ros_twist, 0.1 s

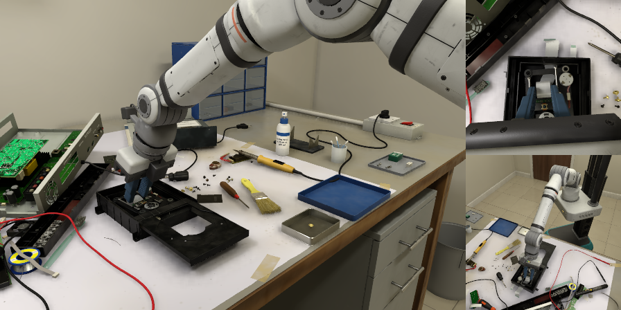R 589 586 35, 28 35 -90, 79 -62 1, 24. Camera -95 372 363, 94 2 -33, 3 -100 1

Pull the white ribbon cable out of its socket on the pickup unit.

twist: {linear: {x: -0.002, y: -0.004, z: -0.013}, angular: {x: 0.00, y: 0.00, z: 0.00}}
gripper: {position: 0.024}
